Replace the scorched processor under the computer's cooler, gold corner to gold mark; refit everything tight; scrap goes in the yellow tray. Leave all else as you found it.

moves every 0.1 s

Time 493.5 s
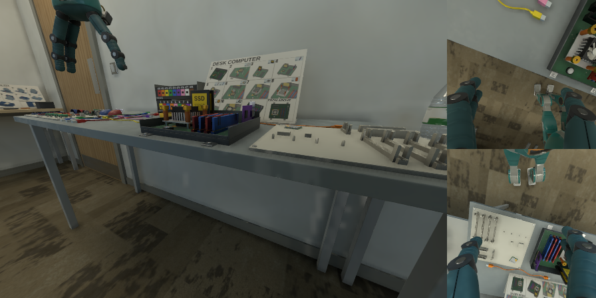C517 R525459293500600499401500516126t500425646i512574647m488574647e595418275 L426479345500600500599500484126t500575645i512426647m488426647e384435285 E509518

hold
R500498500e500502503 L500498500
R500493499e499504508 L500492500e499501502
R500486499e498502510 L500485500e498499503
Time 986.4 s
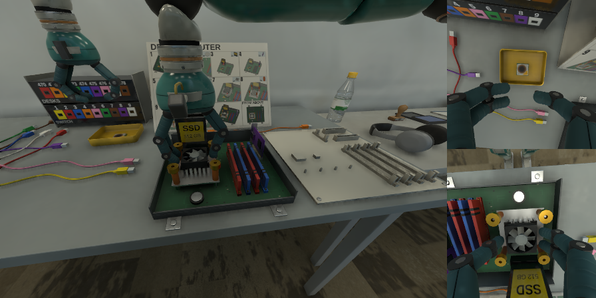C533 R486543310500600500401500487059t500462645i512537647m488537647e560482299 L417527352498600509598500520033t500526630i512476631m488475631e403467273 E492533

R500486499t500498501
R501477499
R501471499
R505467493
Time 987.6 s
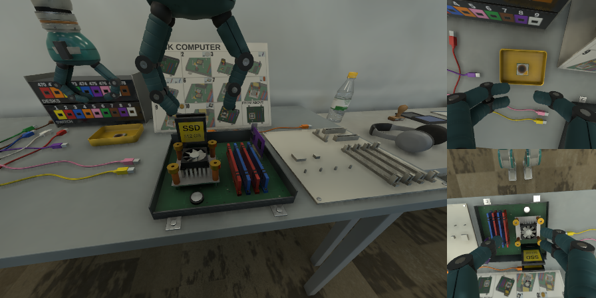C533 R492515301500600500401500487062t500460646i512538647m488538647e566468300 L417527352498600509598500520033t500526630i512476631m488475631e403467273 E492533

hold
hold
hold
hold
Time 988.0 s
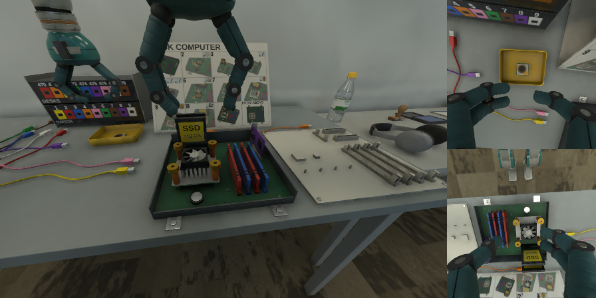C533 R492515301500600500401500487062t500460646i512538647m488538647e566468300 L417527352498600509598500520033t500526630i512476631m488475631e403467273 E492533

hold
hold
hold
hold
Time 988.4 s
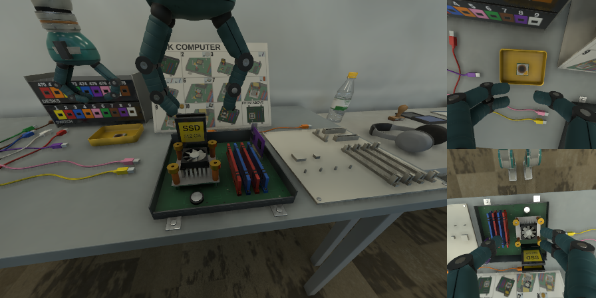C533 R492515301500600500401500487062t500460646i512538647m488538647e566468300 L417527352498600509598500520033t500526630i512476631m488475631e403467273 E492533

done
